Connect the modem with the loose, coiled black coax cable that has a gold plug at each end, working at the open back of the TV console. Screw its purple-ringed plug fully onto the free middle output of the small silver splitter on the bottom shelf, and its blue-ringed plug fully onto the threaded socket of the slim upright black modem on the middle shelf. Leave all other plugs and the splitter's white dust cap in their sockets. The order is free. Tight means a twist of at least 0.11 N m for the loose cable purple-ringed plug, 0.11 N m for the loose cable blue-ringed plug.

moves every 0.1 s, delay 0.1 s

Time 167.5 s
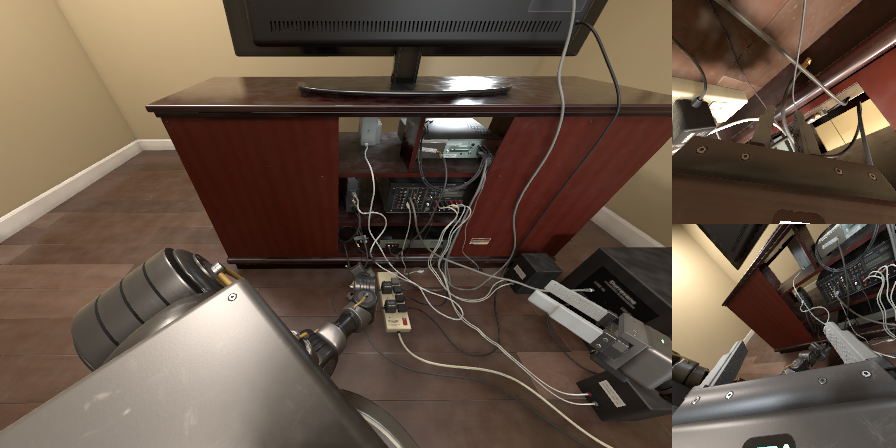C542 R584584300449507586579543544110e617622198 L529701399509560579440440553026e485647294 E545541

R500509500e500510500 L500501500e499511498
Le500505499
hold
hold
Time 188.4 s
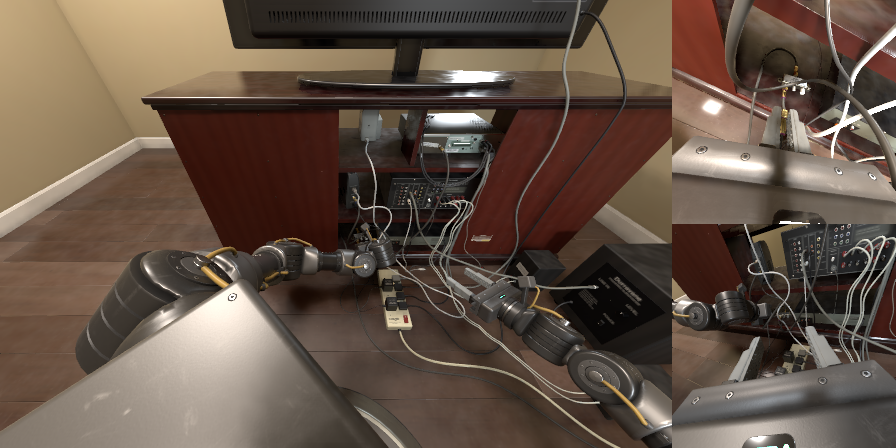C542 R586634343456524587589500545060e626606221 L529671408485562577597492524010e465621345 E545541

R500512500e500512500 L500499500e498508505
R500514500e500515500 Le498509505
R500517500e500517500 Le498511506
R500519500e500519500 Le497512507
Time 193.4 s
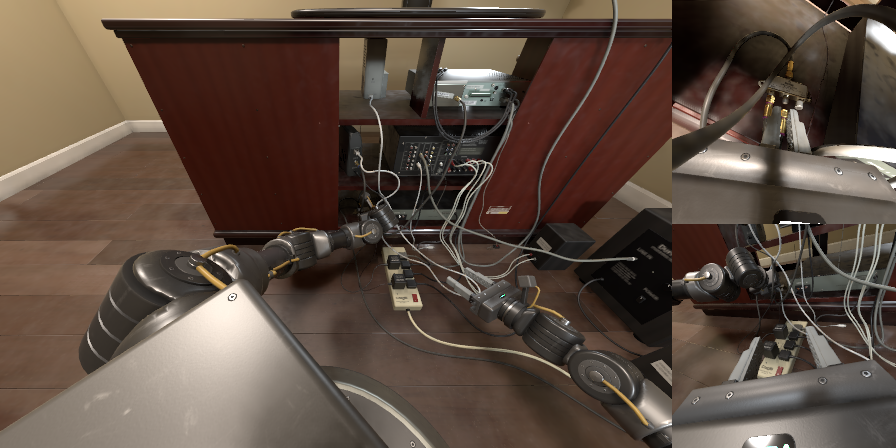C541 R579631344457524587590500544060e617604222 L526651433488561578595485526010e467614350 E545541

hold
hold
hold
L500501502501498501500
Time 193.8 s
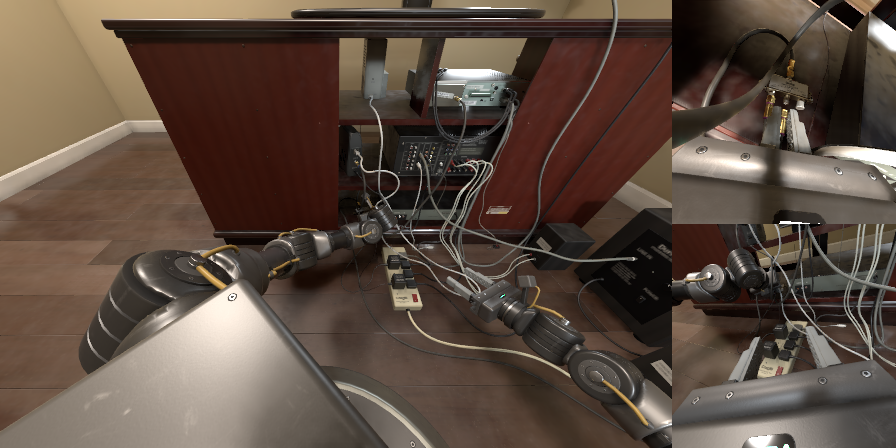C541 R579631344457524587590500544060e617604222 L526651433488561578595485526010e467614350 E545541

L500501503503496502500
L501502504504495502500
L501502504504495501500
hold
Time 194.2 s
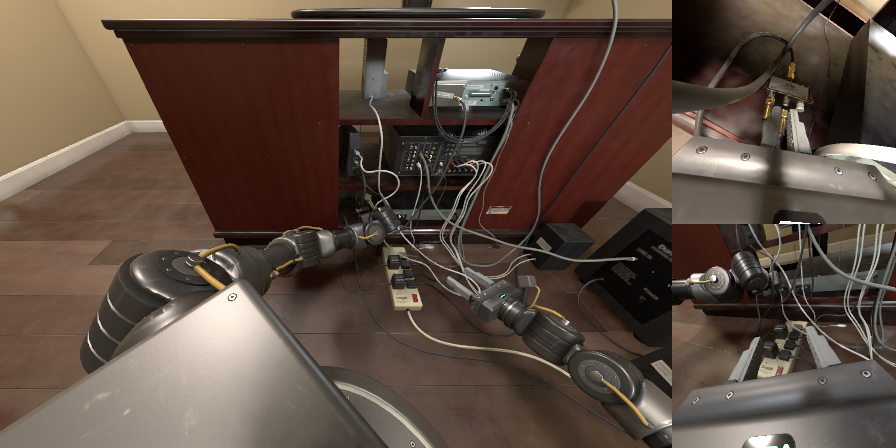C541 R579631344457524587590500544060e617604222 L526652434483558580594486530010e470613351 E545541

hold
hold
hold
L499501502501498501500
L499501503
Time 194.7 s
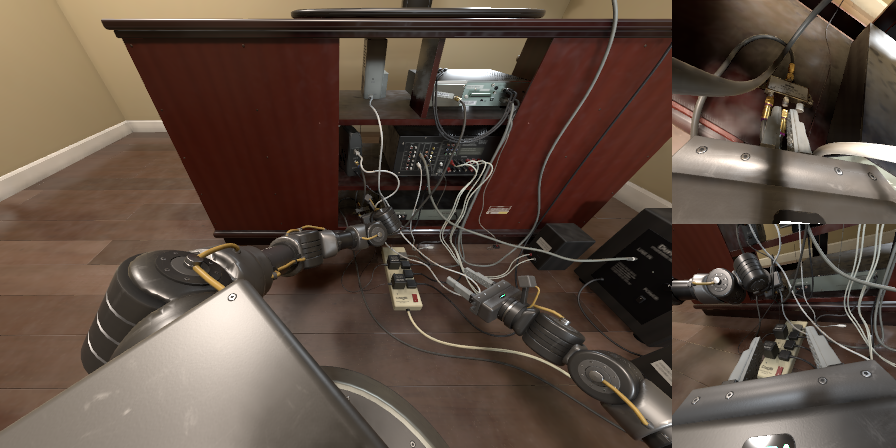C541 R579631344457524587590500544060e617604222 L526652435482557580594486532010e472612351 E545541

L499500504501498500500
L498500504
L498501504
L498501504
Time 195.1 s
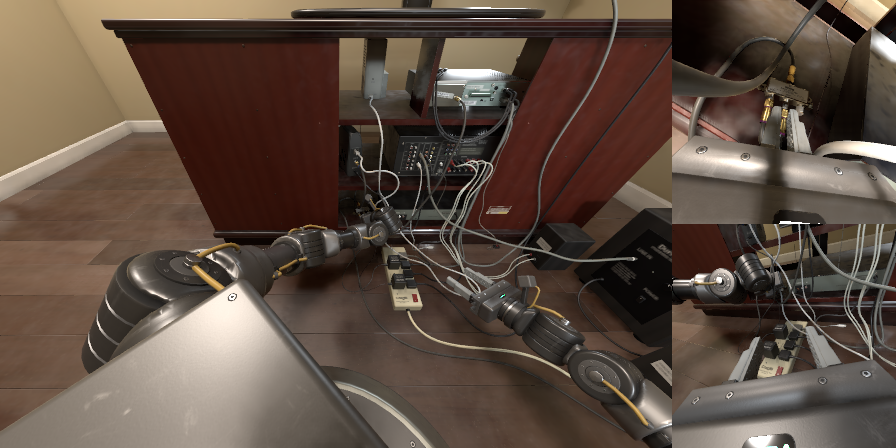C541 R579631344457524587590500544060e617604222 L526652436480556580593485534010e473611351 E545541

L499500503
L499500503
hold
hold
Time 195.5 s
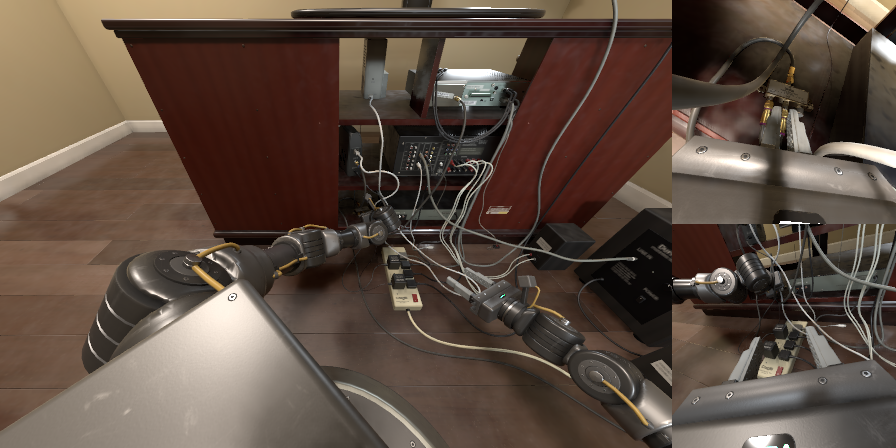C541 R579631344457524587590500544060e617604222 L525652437480556580593485534010e474611351 E545541

hold
hold
L500501501497499507500
L500501501495499513500
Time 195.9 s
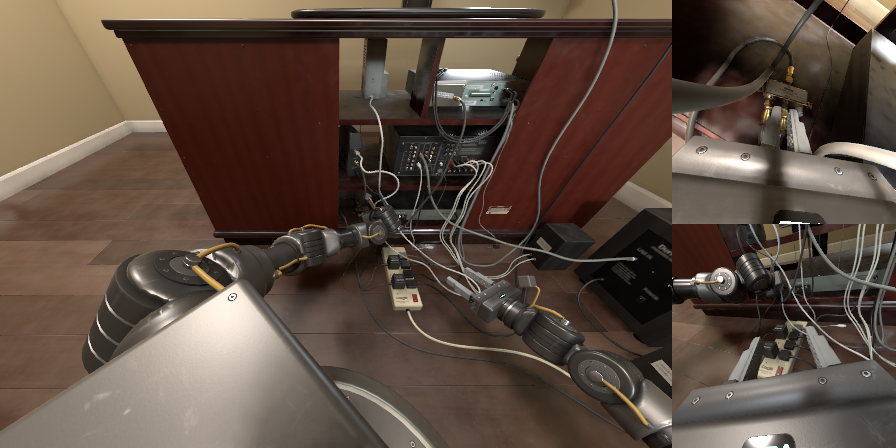C541 R579631344457524587590500544060e617604222 L525652437479556580593486534010e474611351 E545541

L500500501494498518500
L499500500493498519500
L500500500493498519500
L500500500493498518500
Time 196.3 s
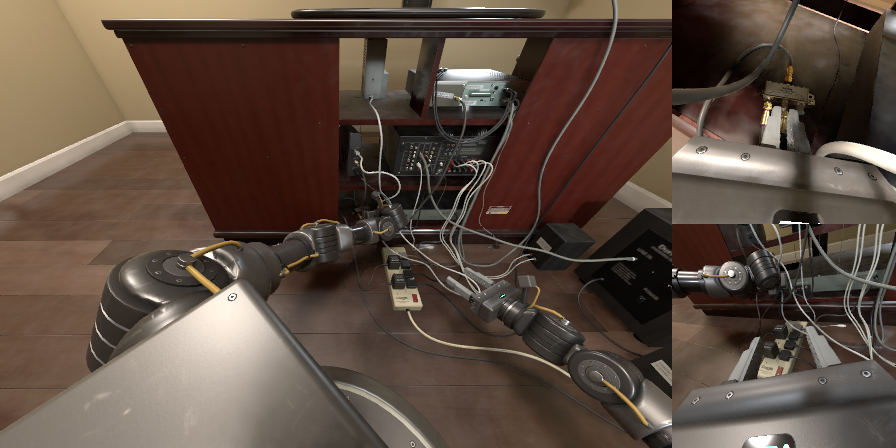C541 R579631344457524587590500544060e617604222 L525652437467556576593507536010e483607351 E545541

L499501501494498517500
L498504501494497515500
L497505500496496512500
L497507498
